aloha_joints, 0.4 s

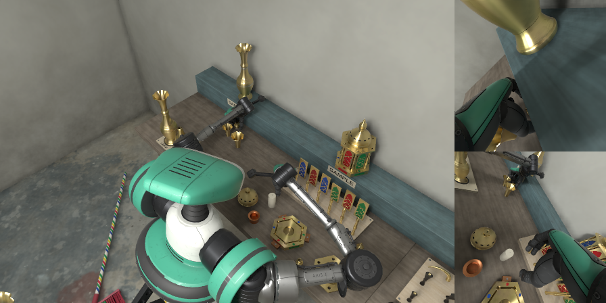R joints 96 42 -72 128 69 -78 46, 420 0 172, 0 0 -100, 76 65 0, 39, tips 15 20 125, 24 74 126, 6 74 125, -10 40 66, -21 39 60. L joints 72 35 -42 49 16 -92 84, 650 487 16, 0 0 -100, -10 -99 0, 45, tips 15 -17 125, 24 -77 125, 6 -77 125, -10 -40 66, -22 -39 60. Torso joints 188. Base. Camera -189 -515 1208, 42 55 -73, 75 -66 -7
[1.260, 0.617, -0.736, 0.864, 0.281, -1.606, 1.468, 0.47, 0.015, -0.017, 0.125, 0.024, -0.077, 0.125, 0.006, -0.077, 0.125, -0.010, -0.040, 0.066, -0.022, -0.039, 0.060, 1.671, 0.729, -1.259, 2.242, 1.208, -1.356, 0.804, 0.41, 0.015, 0.020, 0.125, 0.024, 0.074, 0.126, 0.006, 0.074, 0.125, -0.010, 0.040, 0.066, -0.021, 0.039, 0.060, 0.188, 0.000, 0.000, 0.000]

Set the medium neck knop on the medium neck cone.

[1.256, 0.613, -0.737, 0.854, 0.277, -1.593, 1.473, 0.40, 0.015, -0.023, 0.124, 0.024, -0.072, 0.125, 0.006, -0.072, 0.125, -0.010, -0.040, 0.066, -0.022, -0.039, 0.060, 1.671, 0.727, -1.260, 2.239, 1.208, -1.356, 0.803, 0.40, 0.015, 0.019, 0.125, 0.024, 0.074, 0.126, 0.006, 0.073, 0.125, -0.010, 0.041, 0.065, -0.021, 0.039, 0.060, 0.188, 0.000, 0.000, 0.000]
